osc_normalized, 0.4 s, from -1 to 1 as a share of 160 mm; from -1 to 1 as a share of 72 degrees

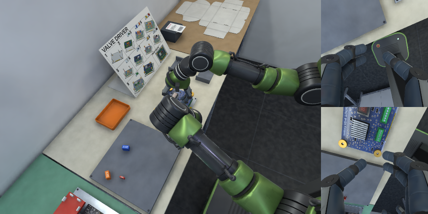R 551 -67 148, 0 0 -100, -90 -44 0, 28, tips 0 -23 145, 12 22 147, -12 22 147. L 438 77 148, 1 0 -100, -44 -90 0, 29, tips 0 23 146, 12 -22 147, -12 -22 147. Base. Camera 334 363 766, 34 -48 -81, -85 -52 -5

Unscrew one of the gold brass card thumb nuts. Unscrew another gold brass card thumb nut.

[0.001, -0.007, -0.001, 0.002, 0.001, 0.000, 0.55, 0.000, 0.000, 0.000, 0.000, 0.000, 0.000, 0.000, 0.000, 0.000, 0.001, -0.007, 0.000, 0.000, 0.000, 0.000, 0.55, 0.000, 0.000, 0.000, 0.000, 0.000, 0.000, 0.000, 0.000, 0.000, 0.300, -0.586, 0.030]
